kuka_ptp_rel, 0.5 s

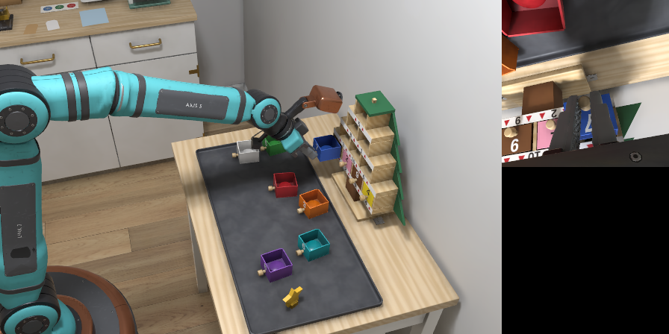R joints -15 9 106 -16 27 23, 836 183 104, 64 4 -76, -8 100 -1, 12. Camera 487 -849 1050, 13 72 -68, 98 -18 -1

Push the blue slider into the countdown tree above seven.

PTP_REL {A1 0.03, A2 0.43, A3 -0.50, A4 0.06, A5 0.06, A6 -0.08}
GRIP(7.2)
